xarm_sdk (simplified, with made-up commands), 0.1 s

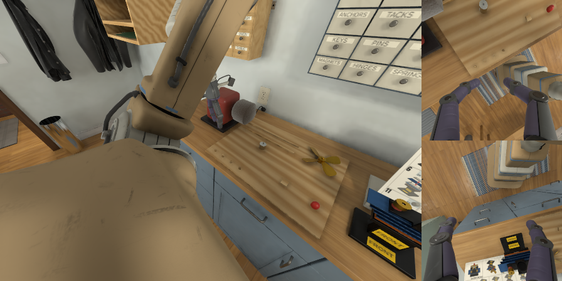R 295 -181 255, 0 0 -100, 0 100 0, 126, tips 0 -74 146, 0 74 147. L 260 467 217, 15 -19 -97, -13 -98 17, 42, tips 0 30 146, 0 -29 147. Base. Head 65 42. Camera 54 77 518, 31 67 -67, 91 -42 0
right.set_servo_cartesian([294.9, -181.2, 254.8, -180.0, -0.1, 179.9])
right.set_gripper_position(850)
right.move_thumb(0.0, -74.4, 146.1)
right.move_index(0.0, 73.7, 146.7)
left.set_servo_cartesian([260.4, 466.7, 216.6, 170.2, -9.9, -6.1])
left.set_gripper_position(286)
left.move_thumb(0.0, 29.7, 145.9)
left.move_index(0.0, -29.4, 146.9)
base.move(0.0, 0.0, 0.0)
head.move(65.0, 42.1)

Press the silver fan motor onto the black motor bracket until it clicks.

right.set_servo_cartesian([294.9, -181.6, 254.8, -180.0, -0.1, 179.9])
right.move_index(0.0, 73.6, 146.8)
left.set_servo_cartesian([298.0, 425.0, 199.4, 170.8, -18.9, -15.5])
left.set_gripper_position(290)
left.move_thumb(0.0, 29.7, 145.8)
left.move_index(0.0, -29.3, 147.0)
